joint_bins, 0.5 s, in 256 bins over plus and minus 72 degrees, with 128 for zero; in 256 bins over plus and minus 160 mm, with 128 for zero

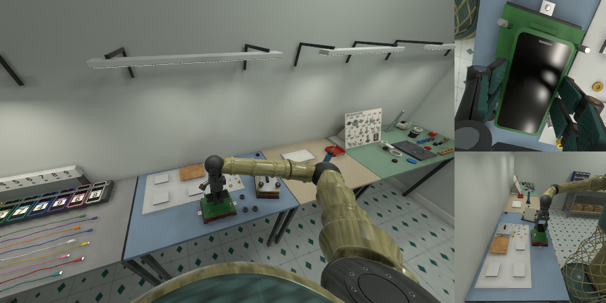R joints 60 46 106 120 69 95 -17, 601 -127 130, 0 0 -100, 100 -3 0, 63. Torso joints 720. Base. Camera 131 -28 829, 73 -25 -64, -32 -95 0

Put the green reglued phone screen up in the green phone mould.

123 127 125 125 121 123 126 123 128 128 128 128
